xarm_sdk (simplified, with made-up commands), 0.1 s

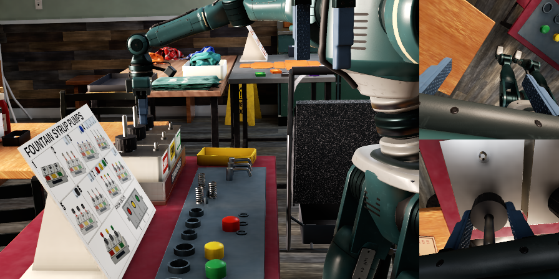R 397 -665 146, 0 0 -100, 23 97 0, 50. L 321 340 409, 0 0 -100, 0 -100 0, 110. Base. Camera 679 1116 499, -25 -94 -23, -96 26 -3
right.set_servo_cartesian([396.7, -664.5, 146.1, 179.9, 0.2, 167.0])
right.set_gripper_position(384)
left.set_servo_cartesian([321.0, 340.1, 409.4, -180.0, 0.0, 0.0])
left.set_gripper_position(850)
base.move(0.0, 0.0, 0.0)

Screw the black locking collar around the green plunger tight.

right.set_servo_cartesian([396.7, -664.4, 146.1, 179.9, 0.2, 167.5])
right.set_gripper_position(500)
left.set_servo_cartesian([321.1, 340.4, 409.6, -180.0, 0.0, 0.0])
base.move(-0.2, -0.1, 0.0)
